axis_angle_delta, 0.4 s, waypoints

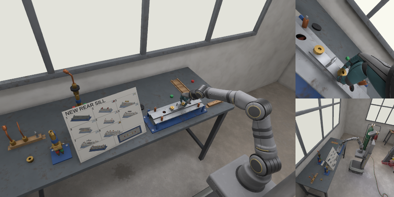R 619 47 94, 0 0 -100, 100 -2 0, 11, tips 11 23 105, 14 56 105, 6 38 59. Base. Camera -41 746 960, 63 -39 -67, -48 -88 7

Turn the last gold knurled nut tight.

position: 0.0 0.0 0.1; gripper: 1.7; thumb: 0.0 -0.4 0.0; index: 0.1 0.4 0.0; middle: 0.0 0.0 -0.1
base: 0.0 0.0 0.0
